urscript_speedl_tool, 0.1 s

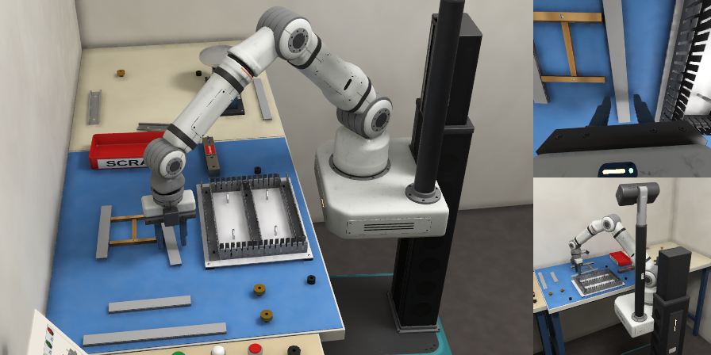R -208 1082 1301, 0 100 0, 97 0 24, 41. Base. Camera 1959, 0 57 82, 100 0 0

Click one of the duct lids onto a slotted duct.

speedl(in_tool([0.012, 0.000, 0.033, 0.00, 0.00, 0.00]), a=5)
rq_move(186)
set_base([0.000, 0.000, 0.00])
